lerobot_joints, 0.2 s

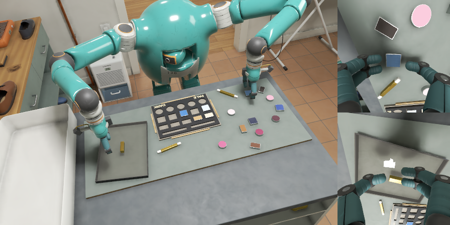R joints 105 82 -68 83 -81 97 17, 554 -382 86, 0 0 -100, -99 -16 0, 27, tips 0 -23 129, 12 21 130, -12 22 130. L joints 127 87 -100 128 -77 76 52, 405 245 29, 0 0 -100, 98 -20 0, 43, tips 0 31 130, 12 -30 130, -12 -29 130. Torso joints 400. Base. Camera 1187 -213 877, -67 8 -74, 22 97 -10
{"right_j1.pos": 105.1, "right_j2.pos": 82.0, "right_j3.pos": -68.0, "right_j4.pos": 82.9, "right_j5.pos": -81.1, "right_j6.pos": 96.8, "right_j7.pos": 17.3, "right_grip.pos": 22, "right_thumb_x.pos": 0.0, "right_thumb_y.pos": -22.9, "right_thumb_z.pos": 129.1, "right_index_x.pos": 11.5, "right_index_y.pos": 21.5, "right_index_z.pos": 130.3, "right_middle_x.pos": -11.5, "right_middle_y.pos": 21.8, "right_middle_z.pos": 130.4, "left_j1.pos": 127.2, "left_j2.pos": 87.4, "left_j3.pos": -99.7, "left_j4.pos": 127.9, "left_j5.pos": -77.3, "left_j6.pos": 75.9, "left_j7.pos": 51.8, "left_grip.pos": 34, "left_thumb_x.pos": 0.0, "left_thumb_y.pos": 30.7, "left_thumb_z.pos": 129.6, "left_index_x.pos": 11.5, "left_index_y.pos": -29.5, "left_index_z.pos": 130.4, "left_middle_x.pos": -11.5, "left_middle_y.pos": -29.5, "left_middle_z.pos": 130.4, "t1.pos": 400.1, "forward.pos": 0.0, "left.pos": 0.0, "turn_left.pos": 0.0}

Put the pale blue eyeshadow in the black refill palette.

{"right_j1.pos": 105.1, "right_j2.pos": 82.0, "right_j3.pos": -68.0, "right_j4.pos": 83.0, "right_j5.pos": -81.1, "right_j6.pos": 96.9, "right_j7.pos": 17.3, "right_grip.pos": 22, "right_thumb_x.pos": 0.0, "right_thumb_y.pos": -22.1, "right_thumb_z.pos": 129.2, "right_index_x.pos": 11.5, "right_index_y.pos": 20.9, "right_index_z.pos": 130.2, "right_middle_x.pos": -11.5, "right_middle_y.pos": 21.7, "right_middle_z.pos": 130.3, "left_j1.pos": 126.7, "left_j2.pos": 87.6, "left_j3.pos": -99.9, "left_j4.pos": 128.2, "left_j5.pos": -78.0, "left_j6.pos": 75.3, "left_j7.pos": 53.0, "left_grip.pos": 34, "left_thumb_x.pos": 0.0, "left_thumb_y.pos": 31.3, "left_thumb_z.pos": 130.0, "left_index_x.pos": 11.5, "left_index_y.pos": -29.9, "left_index_z.pos": 130.4, "left_middle_x.pos": -11.5, "left_middle_y.pos": -29.9, "left_middle_z.pos": 130.4, "t1.pos": 400.1, "forward.pos": -0.1, "left.pos": 0.2, "turn_left.pos": 0.0}
